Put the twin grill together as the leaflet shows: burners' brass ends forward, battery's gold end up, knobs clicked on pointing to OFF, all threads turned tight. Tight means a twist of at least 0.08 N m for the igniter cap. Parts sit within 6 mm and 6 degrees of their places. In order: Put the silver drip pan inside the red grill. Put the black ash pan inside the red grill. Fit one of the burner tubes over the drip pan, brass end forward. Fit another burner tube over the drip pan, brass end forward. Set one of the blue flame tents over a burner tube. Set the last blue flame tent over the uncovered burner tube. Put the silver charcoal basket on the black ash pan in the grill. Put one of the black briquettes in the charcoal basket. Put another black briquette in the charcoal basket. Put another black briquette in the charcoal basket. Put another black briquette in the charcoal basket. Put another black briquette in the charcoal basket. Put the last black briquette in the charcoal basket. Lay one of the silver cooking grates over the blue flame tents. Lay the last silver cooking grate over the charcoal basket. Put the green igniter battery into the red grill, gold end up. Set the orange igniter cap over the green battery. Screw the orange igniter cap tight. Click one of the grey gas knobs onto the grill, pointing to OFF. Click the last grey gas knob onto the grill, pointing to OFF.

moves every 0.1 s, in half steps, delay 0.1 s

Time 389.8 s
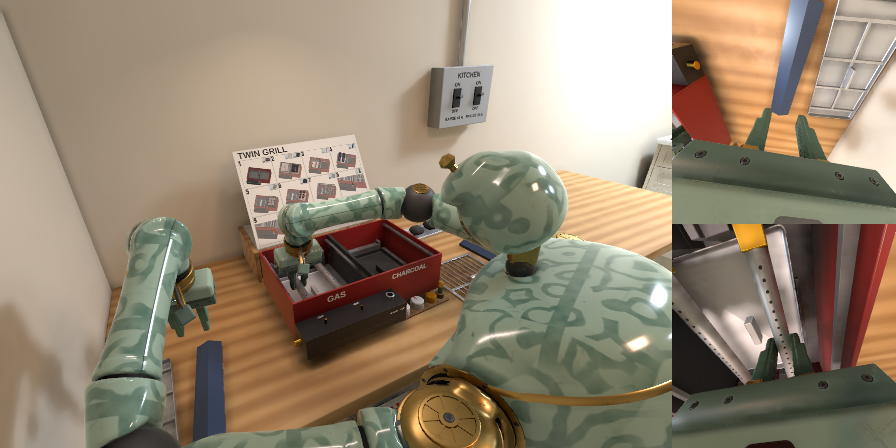C525 R468635437489597521411500455020e545580441 L425613374493597523405500469034e444592299

hold
hold
R502508500
R502488500
R502454500
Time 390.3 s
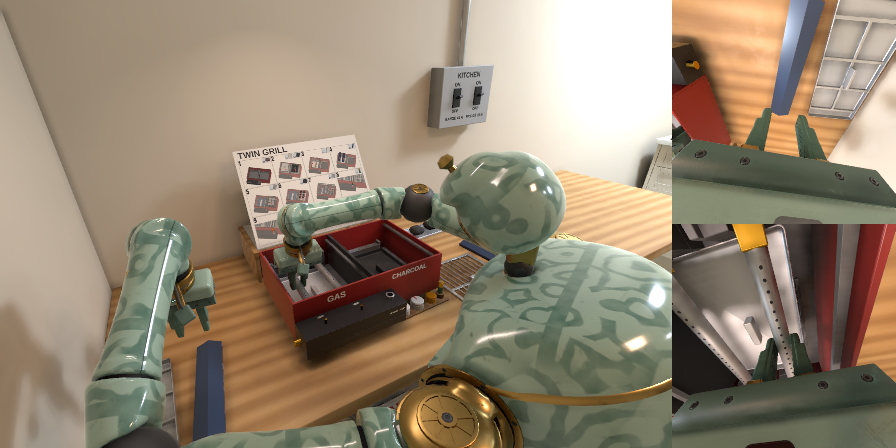C525 R468635437490597520411500455019e545579441 L425613374493597523405500469034e444592299

R500420500
R500408500
R502410498
R510422480493500495500
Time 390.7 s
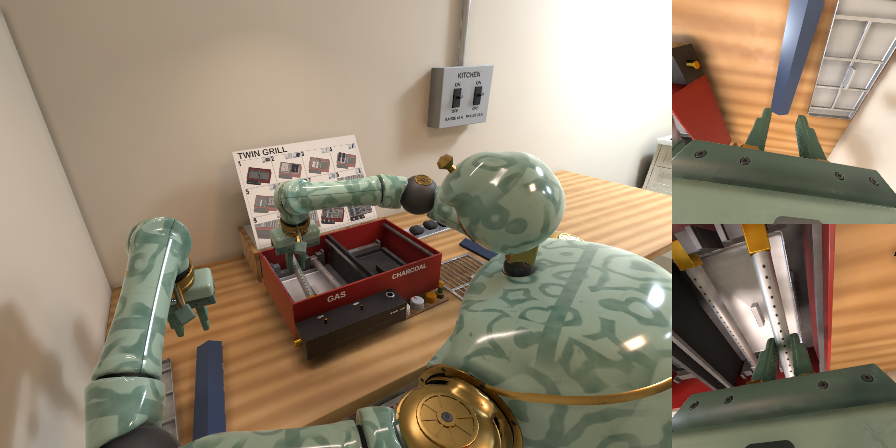C525 R468615437491598519410501456019e544571437 L425613374493597523405500469034e444592299

R521440461489500494500
R522488457489500494500
R521532453486498493500
R519546451
